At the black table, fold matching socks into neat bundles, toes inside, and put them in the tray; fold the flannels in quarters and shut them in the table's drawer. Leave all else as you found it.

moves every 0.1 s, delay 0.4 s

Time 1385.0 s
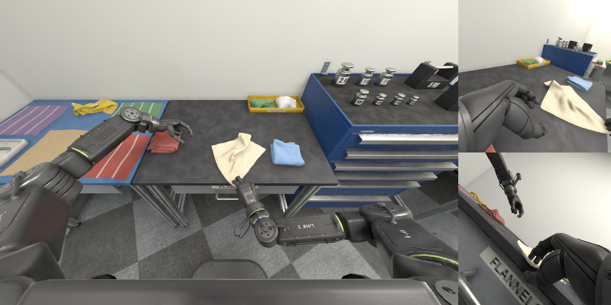C550 R508636322474569567476428565019t513524604i520555606m505556606r492534555l482533551e597600275 L456611364567564462451500413037t513485604i520436606m505436605r492466555l482467550e398577288 E500550

R499496497t500504500i499492499m500494499e500503496
Rt500504500i499494500m500495500e500503495
Rt500505500i499494499m500495500
R500499498t500505500i500493499m500494500
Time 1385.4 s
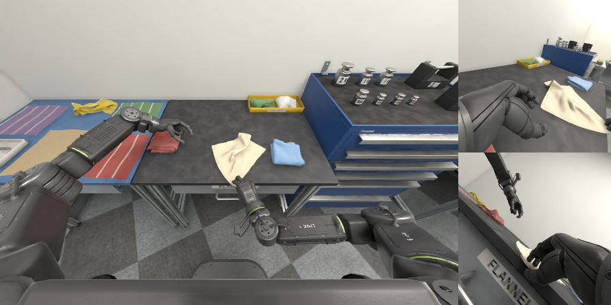C550 R507635322474569567476428565008t513528605i521549606m505550605r492534555l482533551e598601274 L456611364567564462451500413037t513485604i520436606m505436605r492466555l482467550e398577288 E500550

Rt500507499m500493499
Rt500508499m500492498
Ri498497499m500495498
Rt501514496i497494498m499492496r500500499l500500499
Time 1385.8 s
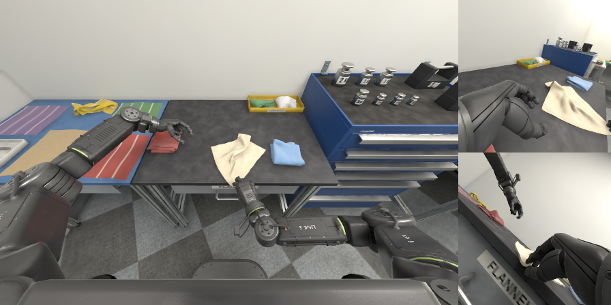C550 R507634321474569567475428565002t513530605i521543606m505546607r492534555l482533551e598602273 L455611364567564462451500413037t513485604i520436606m505436605r492466555l482467550e398577288 E500550

Rt502520493i496491496m498488494r500500497l501500498
Rt502521492i496490496
Rl501500498
Rr500500498l501500498
R501500500r500500498
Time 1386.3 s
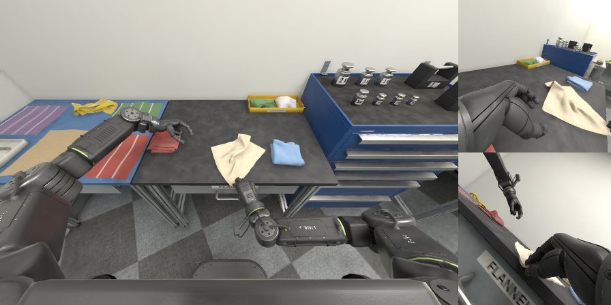C550 R507634321474569567476428565000t512532606i521541605m505546607r492534554l482533550e598602272 L455611364567564462451500413037t513485604i520436606m505436605r492466555l482467550e398577288 E500550

R501494501499501500500r500500498l500500498
R502488503498501499500r500500498l500500498
R502480504m501488494r500500498
R502475506498501499500r500500498l500500498
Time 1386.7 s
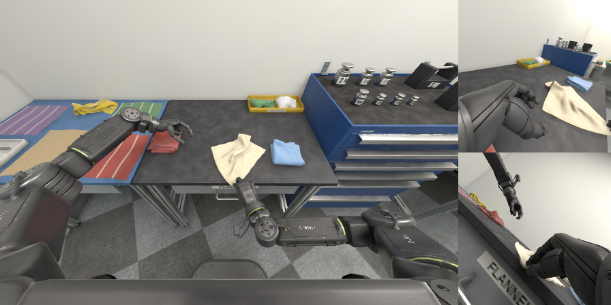C550 R507634321474569567476428565000t511533605i519541605m503546607r492534552l483533547e598602273 L456611364567564462451500413037t513485604i520436606m505436605r492466555l482467550e398577288 E500550

R502471508498502499500r500501498
R502470510l500501498e502495503
R503469512498502500500e502495504
R503468514499502500500r499501499e501493507
